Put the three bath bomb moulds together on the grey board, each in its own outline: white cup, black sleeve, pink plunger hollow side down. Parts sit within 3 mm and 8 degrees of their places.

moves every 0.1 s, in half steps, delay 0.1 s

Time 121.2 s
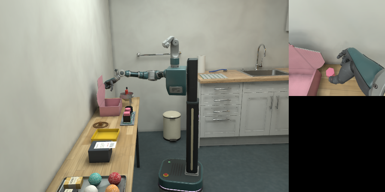C516 R408635800485574435403500523048t515503624i515590625m506544574r490541566l478539559e521609842

R500568487500498500500
R500540490
R502518493
R502502496
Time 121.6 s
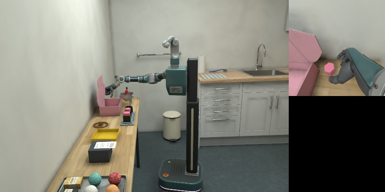C516 R407648798486574434402500521048t515503624i515590625m506544574r490541566l478539559e520617839

hold
hold
R497510487t500505500i500494500
R495522475
R493532467t500505500i500494500
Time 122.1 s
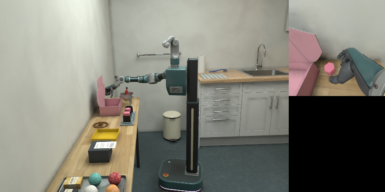C516 R407648797486574435402500521047t515504624i515589625m506544574r490541566l478539559e520617839

R492532465t500504500i500495500
R492530468t500504500i500495500
R494526471t500504500i500495500e489506486
R498520478t500504500i500495500
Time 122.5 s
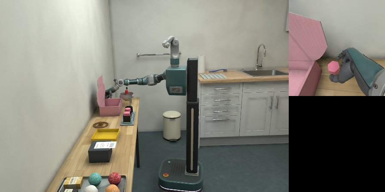C516 R405655791486574435402500521037t515510624i515581625m506544574r490541566l478539559e518620835

R500512487t500504500i500495500
Rt500504500i500495500
R502500496t500504500i500495500
Rt500504500i500495500
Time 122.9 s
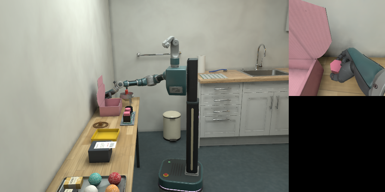C516 R404658788486574435402500521030t515515624i515575625m506544574r490541566l478539559e517621834

Rt500504500i500495500
Ri500497500
Rt501510498i501491498m500500498r500500498l501500499
Rt501517497i502485496m500500497r500500497l501500497
Rt501517497i502483496m500500497
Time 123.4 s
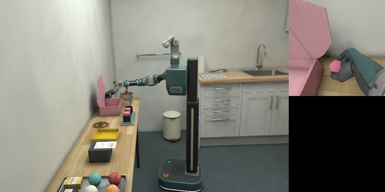C516 R404658788486574435402500521025t515518624i515572625m507544573r490541565l479539559e517621834

Rt501518497i502482496m500500497r500500497
Rm500500497r500500497l500500498
Rm500500497l500500498
Rm500500497r500500497l500501498
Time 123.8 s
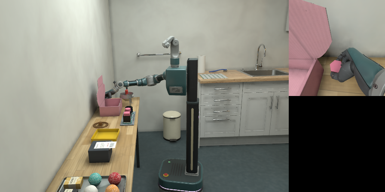C516 R404658788486574435402500521025t515518624i515571625m507544568r490541561l479540555e517621834

R503494500
R505478512m500500497r500501497l500501498
R509456526500502500500
R513432544m500500497r500501497l500501498
R516416554500504500500
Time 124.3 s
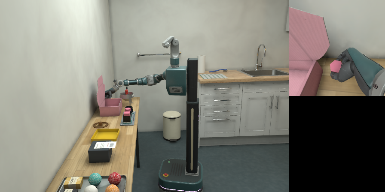C516 R405654791485574435402500522025t515518624i515571625m507544565r490541558l478541553e518619836

R520406556500506500500
R527404545500506500500m500501499r499501499l500500499
R536408525500504500500e527458532
R546414499500504500500
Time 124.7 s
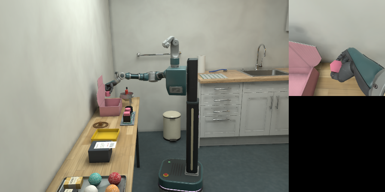C516 R410634803483574435403500526025t515518624i515571625m507544563r490542556l478542551e524609845

R553430464500506500500
R559446436500506500500
R561466416500506500500
R559478408500506500500
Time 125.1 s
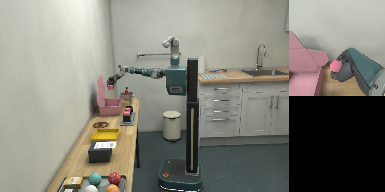C516 R419621797480574436405500530025t515518624i515571625m507545563r490542556l478541551e529605849

R556486402500508500500
R556488402500508500500
R556488402499508498500e481496490
R556490402499506498500
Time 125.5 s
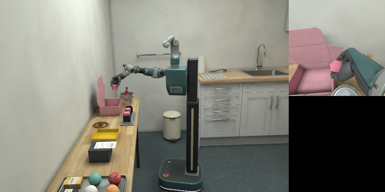C516 R431618778476574438406499535025t515518624i515571625m507545563r490542556l478541551e530605849

R556488402500506500500
R556488402500508500500
R556488402499508498500
R555490400499506498500
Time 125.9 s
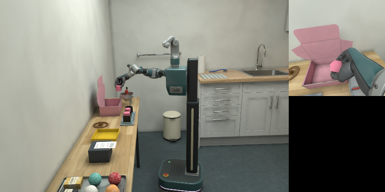C516 R443615758473574439409500541025t515518624i515571625m507545563r490542556l478541551e522605844

R556490402500506500500e436494441
R556494402500506500500e435494437
R555506403500506500500e436500429
R553522407502506499500e438508419
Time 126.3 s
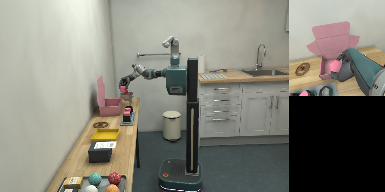C516 R454614738470574440411500545025t515518624i515571625m507545563r490542556l478541551e509604833

R546546418502506499500e452524423
R539568434500506500500e471538436
R525586458500504500500e494550464
R513588479500504500500e507552486
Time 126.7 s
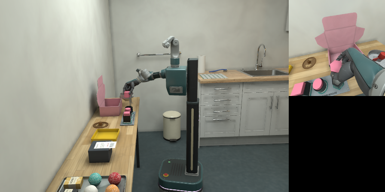C516 R463623721467574442413500549025t515518624i515571625m507545563r490542556l478541551e498609817

R506574492e513542500
R503552497
R502528499
hold
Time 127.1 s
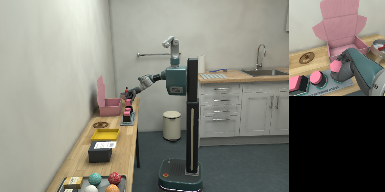C516 R465638719466574442414500551025t515518624i515571625m507545563r490542556l478541551e500617815

hold
hold
hold
R498500501500502500500
R498502501500504500500
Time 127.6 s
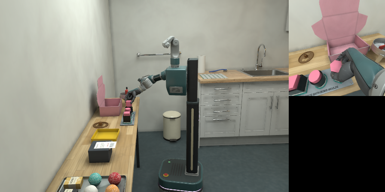C516 R465639719466574442414500551025t515518624i515571625m507545563r490542556l478541551e501618815

R498504501500504500500
R500506500
R500508500500502500500
R502510499
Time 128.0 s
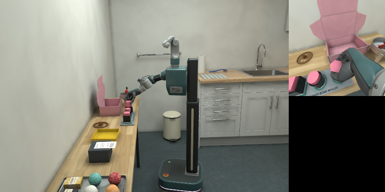C516 R464640720465574443415500553025t515518624i515571625m507545563r490542556l478541551e501619815

R500510497
R502510496
R503510497
R502510499
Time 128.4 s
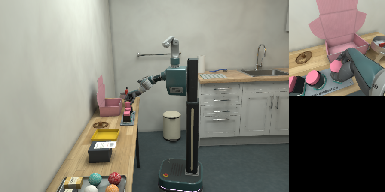C516 R464642720464574443415500553025t515518624i515571625m507545563r490542556l478541551e501620815

R502510499
R502510499
R500512497
R500512497e501498502
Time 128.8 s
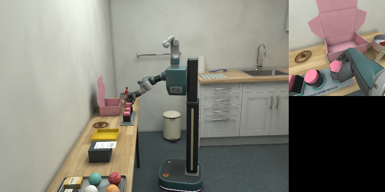C516 R464645720464574443415500553025t515518624i515571625m507545563r490542556l478541551e502622815

R502510499
R502508499
R502508499
R502508499
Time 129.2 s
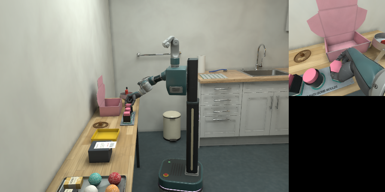C516 R464647720464574443415500553025t515518624i515571625m507545563r490542556l478541551e503622816

R502506499
R502506496
R502506496
hold
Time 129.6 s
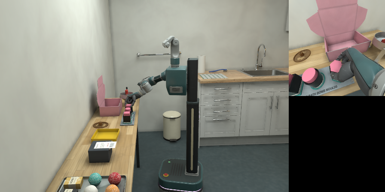C516 R464648720464574443415500553025t515518624i515571625m507545563r490542556l478541551e503623816

R500500497
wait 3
R503500497
hold
Rt500514498i502487497
R502502499t500505499i501496499
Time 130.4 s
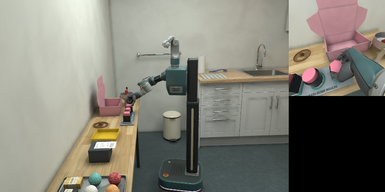C516 R464648720464574443415500553025t515518624i515571625m507545563r490542556l478541551e503623815

Rt500499500i500501500
R502502499t500499500
Rt500498500i500501500
Rt500498500i500502500
R502494499t500494500i500507500m500500502r500499501l500499501
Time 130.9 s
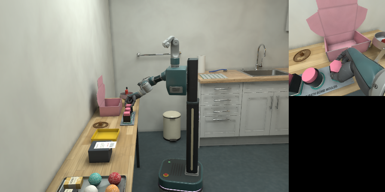C516 R464648720464574443415500553028t516516624i515574625m507545563r490542556l478541551e503623816

R505470503t499488500i500514500m500499506r501497503
R510440512t499484500i500517500m500498507r500498506l501498505
R515414519i500514500m500499507l501499504e490454516
R518404522t500494500m500500506e487444516
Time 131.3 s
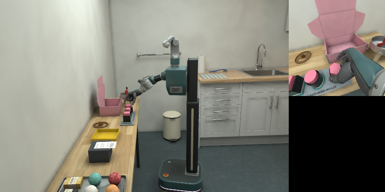C516 R466637723464574443415500553052t515501625i515592626m507543570r490540561l478539555e502618817

R515416519r500500502l500500502e490452513
R511440514r500500502e495468509
R508468506l500500502
Rr500500502
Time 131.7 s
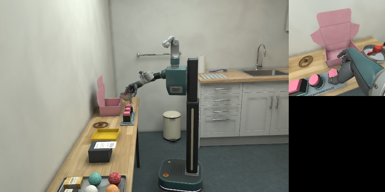C516 R468624726464574443415500553055t515499625i515594626m507544574r490540563l478539557e500611819

Rr500500502l501500502
Rr500500502
R500500497
Rl500500501
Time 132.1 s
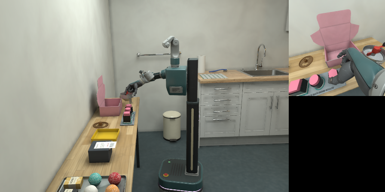C516 R468624726464574443415500553055t515499625i515594626m507544574r490540566l479539559e500610819

hold
R500500497
hold
R500500497
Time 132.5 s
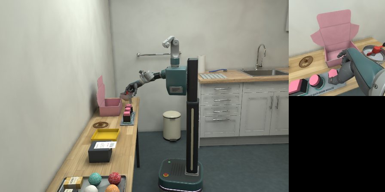C516 R468624726464574443415500553055t515499625i515594626m507544574r490540566l478539559e500610819

hold
hold
hold
hold
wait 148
done
